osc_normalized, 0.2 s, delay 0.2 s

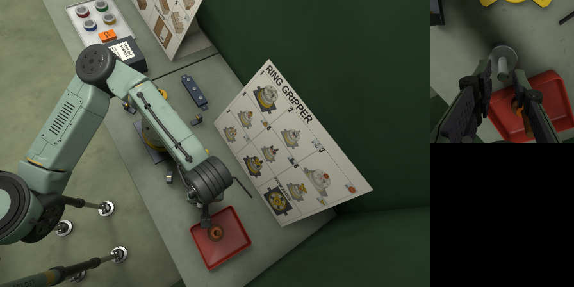R 607 -126 89, 0 0 -100, 92 -39 0, 26. Base. Camera 537 -190 760, 24 27 -93, 90 -42 11

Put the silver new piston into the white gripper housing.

[-0.003, -0.003, -0.009, 0.000, 0.000, 0.000, 0.56, 0.000, 0.000, 0.000]
